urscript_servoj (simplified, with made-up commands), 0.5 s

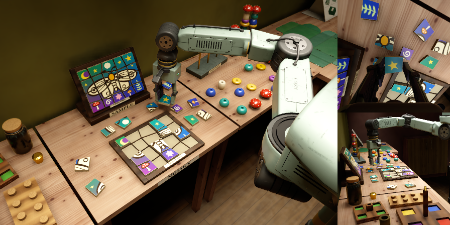R joints 64 102 -89 102 101 -89 108, 718 -110 751, 0 -1 -100, -94 -34 0, 43. Torso joints 509. Base. Camera 151 433 1418, 52 -51 -69, -68 -73 3
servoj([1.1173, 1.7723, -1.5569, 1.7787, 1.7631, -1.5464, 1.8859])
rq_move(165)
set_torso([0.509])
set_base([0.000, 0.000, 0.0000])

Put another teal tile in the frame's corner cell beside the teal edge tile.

servoj([1.1510, 1.7963, -1.5645, 1.9963, 1.7825, -1.4864, 2.4571])
rq_move(177)
set_base([0.000, 0.000, 0.0002])
